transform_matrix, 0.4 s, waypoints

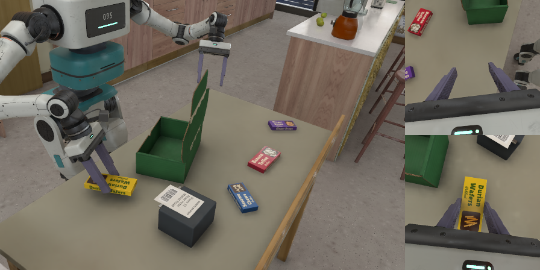R 482 -386 871, 41 15 -90, 34 -94 0, 57. L 469 248 967, 21 -48 -86, -92 -39 0, 84. Base. Camera 1025 -956 1543, -36 76 -54, 87 48 10
right matrix: 0.843 0.343 0.414 0.482 0.309 -0.939 0.150 -0.386 0.441 0.001 -0.898 0.871; gripper: 0.057
left matrix: 0.334 -0.920 0.206 0.469 -0.788 -0.392 -0.475 0.248 0.518 -0.003 -0.855 0.967; gripper: 0.084
base: 0.000 0.000 0.000

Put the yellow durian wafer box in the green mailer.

right matrix: 0.632 0.691 0.350 0.482 0.611 -0.722 0.324 -0.372 0.477 0.009 -0.879 0.938; gripper: 0.054
left matrix: 0.335 -0.920 0.205 0.469 -0.788 -0.393 -0.475 0.248 0.517 -0.003 -0.856 0.966
